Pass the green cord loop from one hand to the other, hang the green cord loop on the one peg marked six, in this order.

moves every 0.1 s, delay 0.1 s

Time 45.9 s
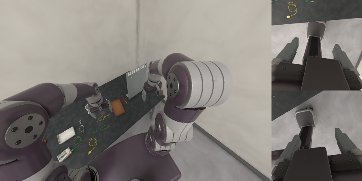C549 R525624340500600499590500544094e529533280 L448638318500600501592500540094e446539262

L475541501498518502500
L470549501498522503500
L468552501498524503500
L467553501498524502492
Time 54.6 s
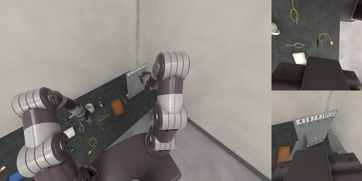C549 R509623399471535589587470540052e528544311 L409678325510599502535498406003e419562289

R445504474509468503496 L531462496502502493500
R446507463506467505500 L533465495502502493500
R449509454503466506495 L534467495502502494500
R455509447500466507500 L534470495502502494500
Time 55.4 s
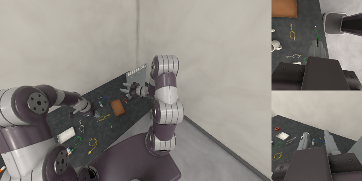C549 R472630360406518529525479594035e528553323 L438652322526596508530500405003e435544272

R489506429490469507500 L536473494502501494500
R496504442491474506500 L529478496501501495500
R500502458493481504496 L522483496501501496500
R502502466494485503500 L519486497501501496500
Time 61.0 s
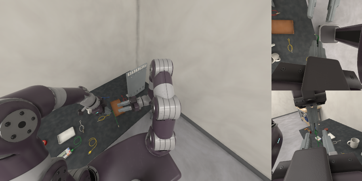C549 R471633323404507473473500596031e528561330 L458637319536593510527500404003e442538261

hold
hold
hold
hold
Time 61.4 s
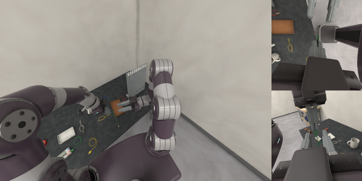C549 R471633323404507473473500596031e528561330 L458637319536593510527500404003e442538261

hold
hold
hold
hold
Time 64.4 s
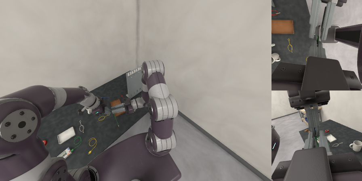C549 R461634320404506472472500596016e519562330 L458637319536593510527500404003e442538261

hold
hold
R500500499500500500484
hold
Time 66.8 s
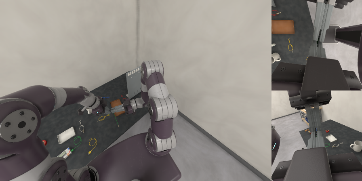C549 R461634319404506472472500596003e519563330 L458637320535593511528500404003e442538261

hold
hold
R501499499
hold
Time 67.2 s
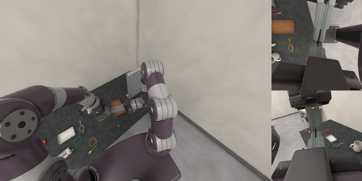C549 R461634319404506472472500596003e519563330 L458637320535593511528501404003e442538261

L500499498
hold
hold
hold
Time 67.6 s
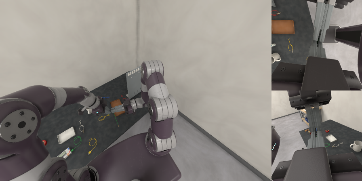C549 R461634319404506472472500596003e519562330 L458637320535593511528500404003e442538261

L500499498500500500524
hold
hold
hold
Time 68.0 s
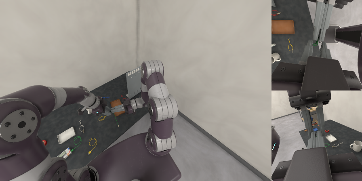C549 R461634320404506472472500596003e519562330 L458637320536593511528500404027e442538260

L497497498
L490490494
L481487490
L469490488499498503500
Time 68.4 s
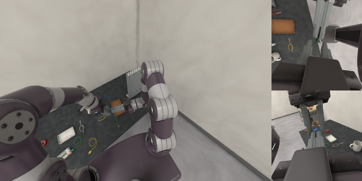C549 R461634319404506472472500596003e519562330 L455634318536593511528501404027e441537257

R500501503500501499500 L459497487498495505500
R501505515501504497500 L456504487497494506500
R502509524501507496500 L456510486497494507500
R504509528501508495500 L456512485497494508500
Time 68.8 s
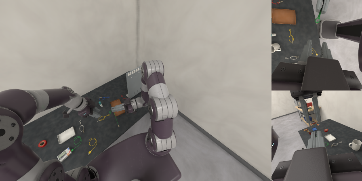C549 R461636324403509476476500597003e520563332 L438634314529595510534500406027e438537256

R506509530501508495500 L458511483497494508500
R508509534501509495500 L459511479496494507500
R510510539501512494500 L460510477496494507500
R512512547501514493500 L461510475496494507500
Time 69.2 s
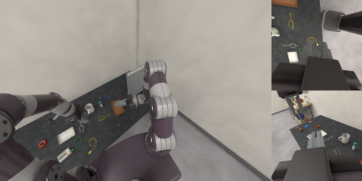C549 R464640338402516488488500599003e524564333 L420639306519598508542499409027e433538255

R515513554501516492500 L464509474496494507500
R519512556500517493500 L471507478496495506500
R522510557500518493500 L479505483497497504500
R525508555500518494500 L490502491
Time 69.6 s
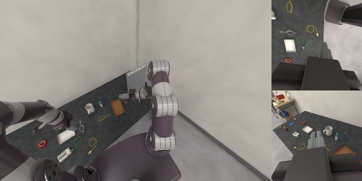C549 R471646362404526510511500599003e529565336 L406643297511599504549498413027e430538254

R528506553500518494500
R531504552500518495500
R534501552499519496500
R536499550499519497500
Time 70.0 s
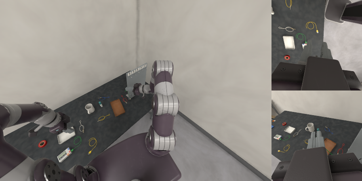C549 R483648385412533534535499594003e535567337 L404643296510599504550498413027e429538254

R538498548499519497500
R540497546500519498500
R539496541500518499500
R532496532500515499500
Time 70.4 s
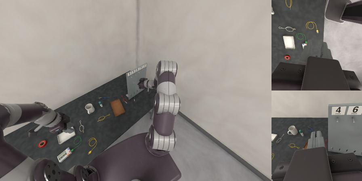C549 R500648406425536555559499581003e540568338 L404643296510599504550498413027e429538254

R525496525499512499500
R522496521499510499500
R521496518500509500500
R519496515500508500500
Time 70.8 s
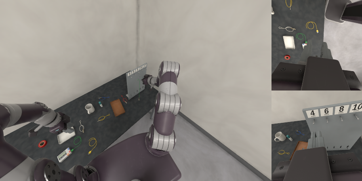C549 R511647417435538566571500570003e542569339 L404643296510599504550498413027e429538254

R515496511500506500500
R507498504
hold
R499499498500501500500
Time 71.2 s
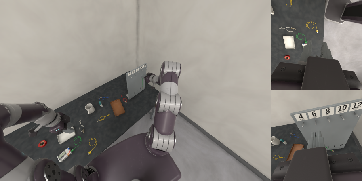C549 R516646421440538570576500565003e543570339 L404643296510599503550498413027e429538254

hold
hold
hold
hold
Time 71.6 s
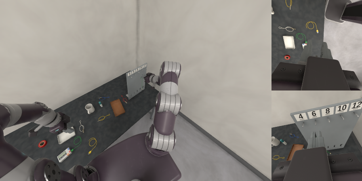C549 R516646421440538571576500565003e543569339 L404643296510599504550498413027e429538254

R500498498 L500500498
hold
R500498498
L500499498
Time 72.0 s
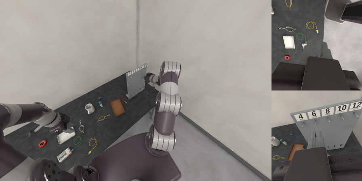C549 R516646421440538571576500565003e543569339 L404643295510599504550498413027e429538254

hold
hold
hold
hold
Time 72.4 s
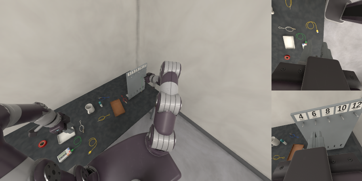C549 R516646421440538571576500565003e543569339 L404643295510599504550498413027e429538254

hold
hold
hold
hold
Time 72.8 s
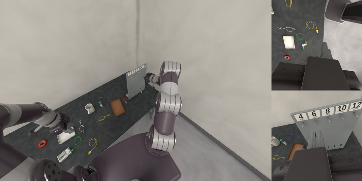C549 R516646421440538571576500565003e543569339 L404643295510599503550498413027e429538254

hold
hold
hold
hold
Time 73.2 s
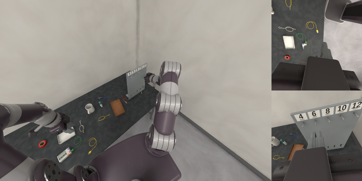C549 R516646421440538571576500565003e543569339 L404643295510599503550498413027e429538254

hold
hold
hold
hold
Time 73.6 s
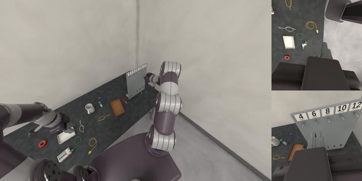C549 R516646421440538571576500565003e543569339 L404643295510599503550498413027e429538254

hold
hold
hold
hold
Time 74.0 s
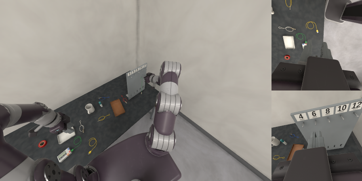C549 R516646421440538571576500565003e543569339 L404643295510599503550498413027e429538254

hold
hold
hold
hold
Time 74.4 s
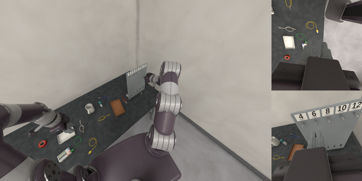C549 R516646421440538571576500565003e543569339 L404643295510599503550498413027e429538254

hold
hold
hold
hold
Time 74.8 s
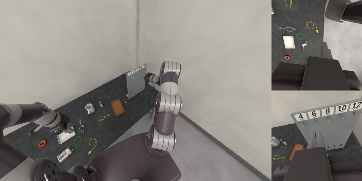C549 R516646421440538571576500565003e543569339 L404643295510599503550498413027e429538254

hold
hold
hold
hold
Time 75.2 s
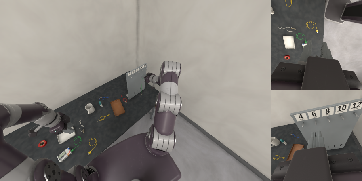C549 R516646421440538571576500565003e543569339 L404643295510599503550498413027e429538254

hold
hold
hold
hold
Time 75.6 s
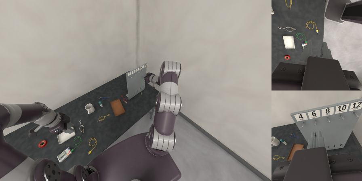C549 R516646421440538571576500565003e543569339 L404643295510599503550498413027e429538254

hold
hold
hold
hold
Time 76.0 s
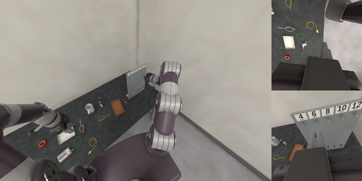C549 R516646421440538571576500565003e543569339 L404643295510599503550498413027e429538254

hold
hold
hold
hold
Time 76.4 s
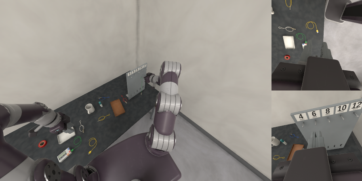C549 R516646421440538571576500565003e543569339 L404643295510599503550498413027e429538254

hold
hold
hold
hold
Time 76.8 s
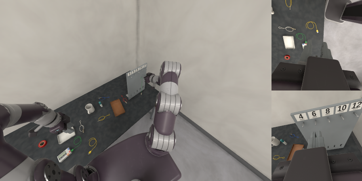C549 R516646421440538571576500565003e543569339 L404643295510599503550498413027e429538254

hold
hold
hold
hold
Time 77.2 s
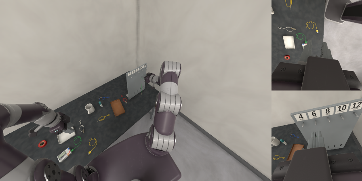C549 R516646421440538571576500565003e543569339 L404643295510599503550498413027e429538254

hold
hold
hold
hold
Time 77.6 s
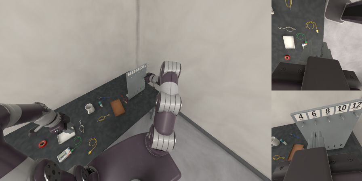C549 R516646421440538571576500565003e543569339 L404643295510599503550498413027e429538254

hold
hold
R497499501
R493500505
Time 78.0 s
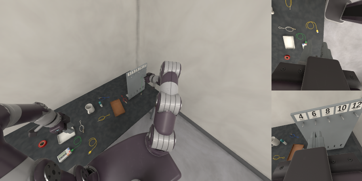C549 R516646421440538571576500565003e543569339 L404643295510599503550498413027e429538254

R490501508
R489502510
R488502510
R488501510
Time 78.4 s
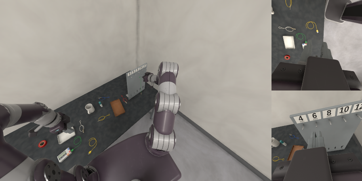C549 R511647425440538571576500565003e540572342 L404643295510599504550498413027e429538253

R488501510
R488502510
R489501511
R489501511501500499500
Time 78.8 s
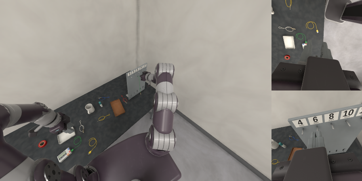C549 R506649430440538571576500565003e537575344 L404643295510599504550498413027e429538253

R489501511502500498500
R488502509504500496500
R490501504510500489500
R492501498516501482500
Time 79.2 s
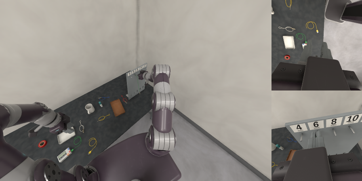C549 R501650435442537572576493565003e533578345 L404643295510599503550498413027e430538253

R492500496519501478500
R492502496520501477500
R492503497520500477500
R493504498520500477500
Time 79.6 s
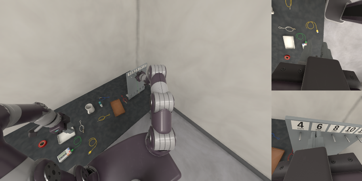C549 R498651434453533582567452557003e527578344 L404643295510599504550498413027e430538254

R493505498520501477500
R494506498520501478500
R495506497520501478500
R496506497520500477500
